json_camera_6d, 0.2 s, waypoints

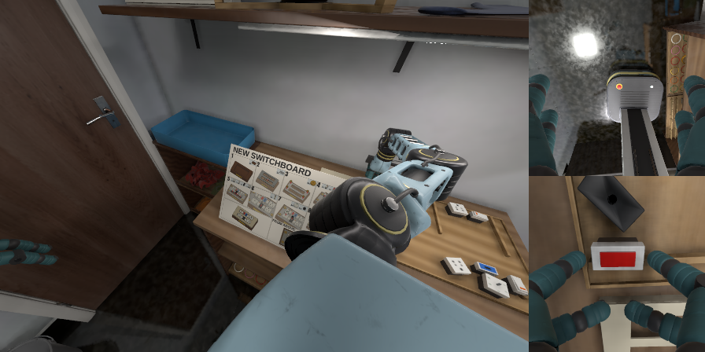R 469 20 784, 0 70 71, -47 63 -62, 52, tips 19 -34 131, 19 34 131, -19 14 109, -19 -13 109. L -467 190 307, 0 70 72, 58 -58 57, 112, tips 19 66 131, 19 -66 131, -19 -66 131, -19 66 131. Base. Head -54 46. Camera 624, 0 -70 -72
{"right": {"position": [0.469, 0.020, 0.784], "rotation": [0.885, 0.331, -0.329, -0.466, 0.634, -0.617], "gripper": 0.052, "thumb": [0.019, -0.034, 0.131], "index": [0.019, 0.034, 0.131], "middle": [-0.019, 0.014, 0.109], "ring": [-0.019, -0.013, 0.109]}, "left": {"position": [-0.467, 0.190, 0.307], "rotation": [-0.813, -0.417, 0.406, 0.582, -0.583, 0.566], "gripper": 0.112, "thumb": [0.019, 0.066, 0.131], "index": [0.019, -0.066, 0.131], "middle": [-0.019, -0.066, 0.131], "ring": [-0.019, 0.066, 0.131]}, "base": [0.000, 0.000, 0.000], "head": [-0.949, 0.799]}

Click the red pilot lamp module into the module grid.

{"right": {"position": [0.469, 0.023, 0.787], "rotation": [0.884, 0.330, -0.329, -0.467, 0.635, -0.616], "gripper": 0.052, "thumb": [0.019, -0.034, 0.131], "index": [0.019, 0.035, 0.131], "middle": [-0.019, 0.014, 0.109], "ring": [-0.019, -0.013, 0.109]}, "left": {"position": [-0.467, 0.191, 0.307], "rotation": [-0.813, -0.416, 0.407, 0.582, -0.583, 0.566], "gripper": 0.112, "thumb": [0.019, 0.066, 0.131], "index": [0.019, -0.066, 0.131], "middle": [-0.019, -0.066, 0.131], "ring": [-0.019, 0.066, 0.131]}, "base": [0.000, 0.000, 0.000], "head": [-0.946, 0.799]}
